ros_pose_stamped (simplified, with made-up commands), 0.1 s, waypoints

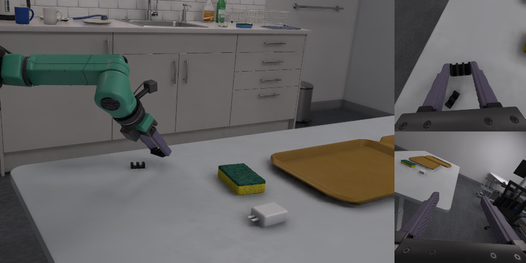R 300 -352 254, 81 58 -7, 57 -76 31, 80. L 431 534 43, 37 59 -72, 84 -54 0, 39. Camera 571 -511 426, -4 95 -30, 100 7 6
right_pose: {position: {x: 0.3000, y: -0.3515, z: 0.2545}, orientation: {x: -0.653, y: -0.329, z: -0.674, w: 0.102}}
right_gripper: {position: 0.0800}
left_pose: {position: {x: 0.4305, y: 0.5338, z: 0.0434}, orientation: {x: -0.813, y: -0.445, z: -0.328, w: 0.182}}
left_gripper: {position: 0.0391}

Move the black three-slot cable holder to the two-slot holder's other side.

right_pose: {position: {x: 0.2999, y: -0.3519, z: 0.2544}, orientation: {x: -0.653, y: -0.329, z: -0.675, w: 0.102}}
left_pose: {position: {x: 0.4220, y: 0.5263, z: 0.0621}, orientation: {x: -0.823, y: -0.427, z: -0.331, w: 0.174}}
left_gripper: {position: 0.0291}
